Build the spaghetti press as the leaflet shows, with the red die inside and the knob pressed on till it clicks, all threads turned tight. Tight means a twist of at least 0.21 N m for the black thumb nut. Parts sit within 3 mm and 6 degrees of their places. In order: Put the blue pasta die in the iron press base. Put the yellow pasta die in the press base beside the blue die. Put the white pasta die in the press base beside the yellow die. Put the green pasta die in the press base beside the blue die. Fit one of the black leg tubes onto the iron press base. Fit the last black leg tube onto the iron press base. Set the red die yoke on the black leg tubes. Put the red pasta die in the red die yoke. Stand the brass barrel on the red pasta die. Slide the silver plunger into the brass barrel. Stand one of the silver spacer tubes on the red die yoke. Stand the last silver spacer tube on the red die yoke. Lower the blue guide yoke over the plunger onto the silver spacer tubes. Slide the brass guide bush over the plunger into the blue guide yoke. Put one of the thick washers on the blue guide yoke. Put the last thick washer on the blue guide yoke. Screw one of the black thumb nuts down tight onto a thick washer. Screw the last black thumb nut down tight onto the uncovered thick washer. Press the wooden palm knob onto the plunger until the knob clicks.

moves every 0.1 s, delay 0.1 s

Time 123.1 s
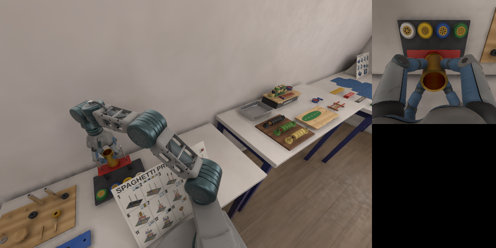C540 R405644360500600500404500526043t500469657i532500658m500531658r469500657e472574332

R501503499i476499489m503475489r523499489
R500503500i476499489m503475489r523499489
R500502500i476499489m503475489r523499489
Ri476499489m503475489r523499489
Ri476499489m503475489r523499489
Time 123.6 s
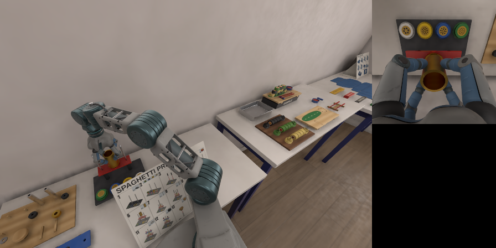C540 R405646360500600500404500527043t500469657i532500658m500531658r469500657e471575332

Ri476499489m503475489r523499489
Ri476499489m503475489r523499489
Ri476499489m503475489r523499489
R500500499t500508497i487499495m502487495r512499495
Rt500501500i501500500m500501500r501500500
R501500500t500498500i502500500m500502500r498500500
Rt500496500i504500500m500504500r496500500
Rt500493500i507500500m500507500r493500500
Rt500494500
Ri503500500m500504500
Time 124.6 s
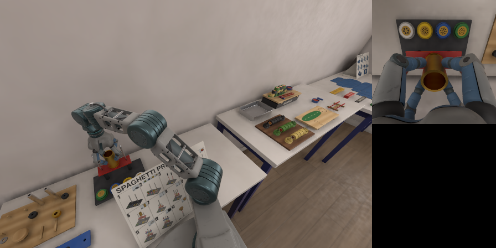C540 R405646360500600500404500527056t500462658i538500658m500538658r463500657e471575332

Rt500499500m500501500r499500500
hold
hold
R500489500
R500476500
R500466500
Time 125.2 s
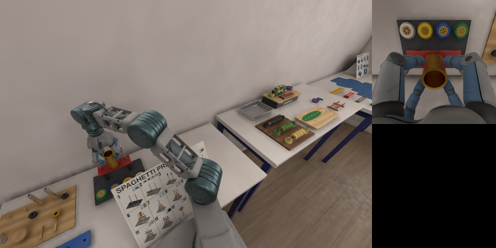C540 R405641360500600500404500527061t500460658i540500658m500540658r460500658e472574332

R501462500
R500461500e495498499
R500464499e493502500
R500472500
R500481500
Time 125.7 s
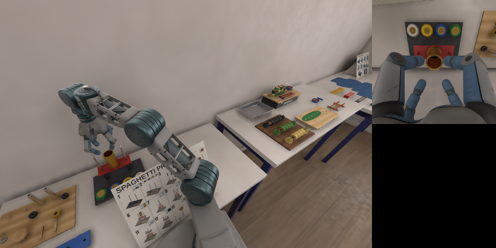C540 R405622360500600500404500526061t500460658i540500658m500540658r460500658e470572331

R500490500
hold
R500500500
hold
hold
hold
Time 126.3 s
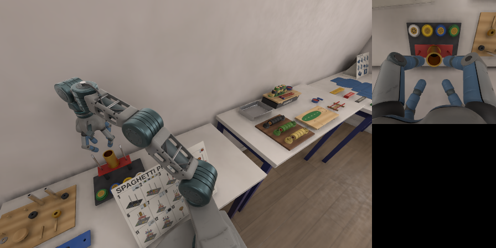C540 R405620360500600500404500526061t500460658i540500658m500540658r460500658e469572331

B499500501
B494500507
B484500519
R500499497 B472499534
B462498547
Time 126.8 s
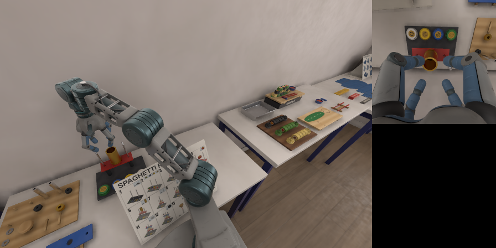C540 R405620360500600499404500527061t500460658i540500658m500540658r460500658e469572330

R499499497 B453498556
B447497562
R501499499 B442496568
B439496572
B438496570
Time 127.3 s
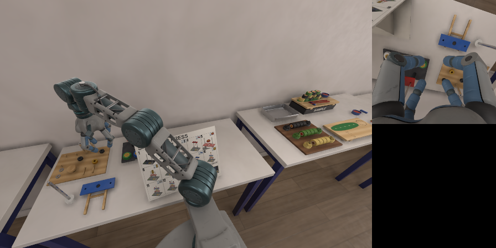C540 R405620359500600500404500526061t500460658i540500658m500540658r460500658e469572331

B440496569
B444496565
B450497557
B458498547
R501500503 B467499536
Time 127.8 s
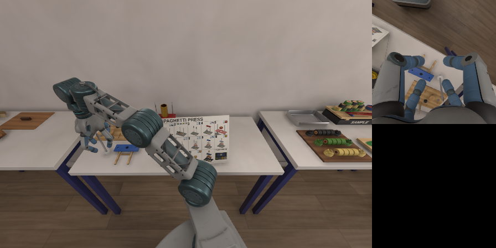C540 R404620360500600500404500526061t500460658i540500658m500540658r460500658e469572331

B478499525
R501501502 B490499512
R501501503 B502499507
B513500514
B523500529
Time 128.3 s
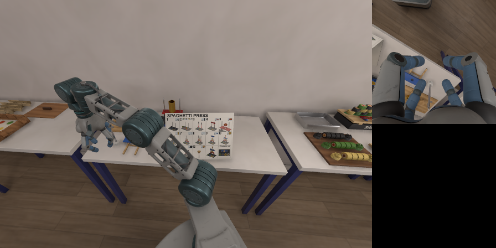C540 R405620360500600500404500527061t500460658i540500658m500540658r460500658e469572331

B533501544
R498500499 B542502555
B550503563
B556503568
R499501500 B561504572
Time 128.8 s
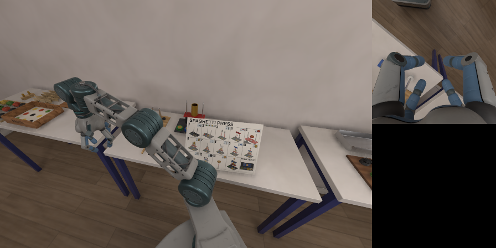C540 R405620360500600500404500526061t500460658i540500658m500540658r460500658e468572331

B563505576
B563505576
B561505572
B558504568
B553504561
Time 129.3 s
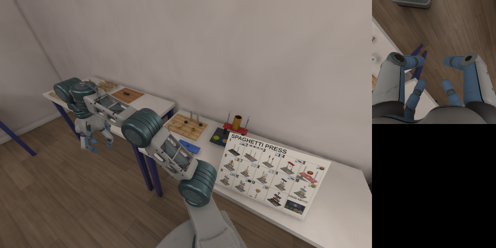C540 R404620360500600500404500526061t500460658i540500658m500540658r460500658e468572331

B546503553
R501499499 B538502542
B528502530
R502499501 B517501519
B508501506
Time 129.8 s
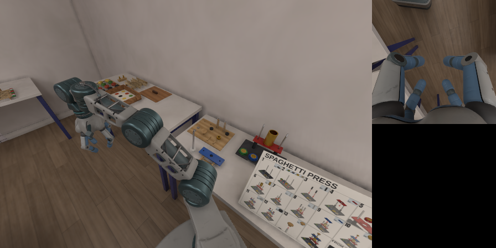C540 R405620360500600500404500526061t500460658i540500658m500540658r460500658e469572331

R502499500 B509501491
B521501475
R500501504 B537500458
B548498443
R501501504 B553497435
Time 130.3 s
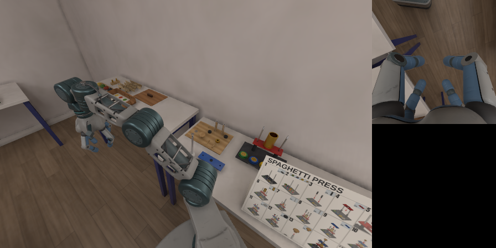C540 R405620360500600500404500527061t500460658i540500658m500540658r460500658e469572331

B553497437
B549498445
B539498455
B525499469
R501498497
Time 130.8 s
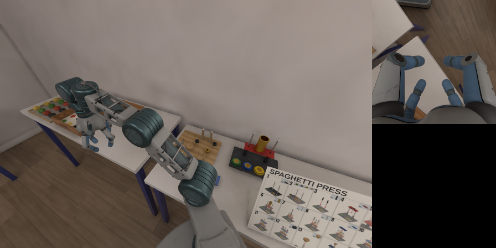C540 R405620360500600499404500527061t500460658i540500658m500540658r460500658e469572330

R500498495
hold
hold
hold
R500500500
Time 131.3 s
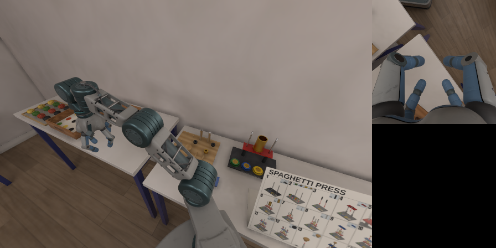C540 R405620360500600500404500527061t500460658i540500658m500540658r460500658e469572331

hold
hold
hold
hold
R513498500500504500500t500508500i492500500m500492500r507500500
R528498500500508500500t500512500i487500500m500487500r512500500
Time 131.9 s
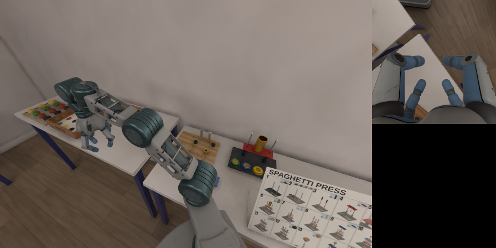C540 R407620360500600500404500529057t500462658i538500658m500538658r462500658e471571331

R542499501500512500500t500513500i487500500m500487500r512500500
R549503501500514500500t500502499i497500499m500497499r502500499
R553507501500516500500t500506498i491500497m500491497r508500497
R556507501500517500500t500504500i496500500m500496500r505500500
R557507501499516500500t500505499i493500498m500492498r507500498
